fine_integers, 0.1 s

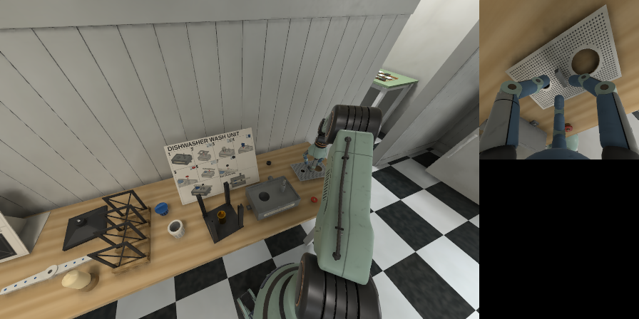R 370 -491 58, 0 -1 -100, -98 -21 0, 36, tips 0 -26 147, 22 13 146, -22 13 147. Base. Camera 42 169 724, 61 -35 -71, -50 -86 0
36972,-49095,5809,24422,-19704,99,3594,0,-2592,14662,2239,1306,14626,-2247,1320,14679,0,0,0

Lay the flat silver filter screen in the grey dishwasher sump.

36973,-49096,4009,24422,-19700,121,3628,0,-2603,14661,2215,1267,14707,-2218,1286,14711,-9,25,0
